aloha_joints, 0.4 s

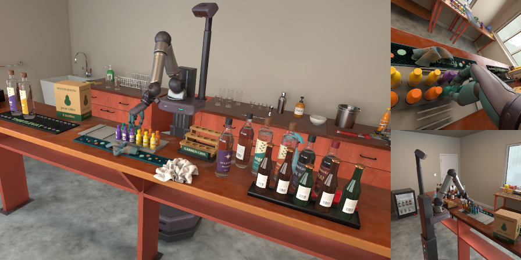R joints 11 30 20 113 -80 32 107, 545 -14 99, 0 0 -100, 82 -57 0, 11, tips 15 31 125, 24 58 126, 7 57 126, -10 41 66, -21 39 60. Torso joints 858. Base. Camera 1826 819 674, -88 -32 -35, -37 92 9
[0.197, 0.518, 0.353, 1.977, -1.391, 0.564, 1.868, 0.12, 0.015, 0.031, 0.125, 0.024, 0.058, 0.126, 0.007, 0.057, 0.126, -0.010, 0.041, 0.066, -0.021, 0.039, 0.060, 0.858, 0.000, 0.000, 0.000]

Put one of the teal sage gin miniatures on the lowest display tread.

[0.244, 0.406, 0.419, 1.976, -1.210, 0.600, 1.673, 0.00, 0.016, 0.038, 0.123, 0.023, 0.054, 0.125, 0.007, 0.057, 0.125, -0.010, 0.041, 0.061, -0.021, 0.040, 0.055, 0.858, 0.000, 0.000, 0.000]
